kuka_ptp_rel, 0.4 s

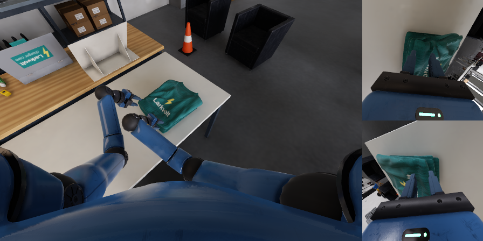R joints -55 27 79 -35 -107 0, 468 126 126, 41 -36 -84, -59 60 -55, 32. L joints 19 22 85 32 -90 -149, 633 276 124, 42 -43 -80, 57 -57 60, 34. Torso joints 702. Base. Head 0 60. Camera 97 0 811, 50 0 -87, 0 -100 0

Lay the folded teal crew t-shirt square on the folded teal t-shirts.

R: PTP_REL {A1 0.77, A2 -1.74, A3 7.33, A4 4.09, A5 -0.95, A6 -2.12}
L: PTP_REL {A1 -0.95, A2 0.53, A3 4.22, A4 -4.71, A5 -4.79, A6 2.64}
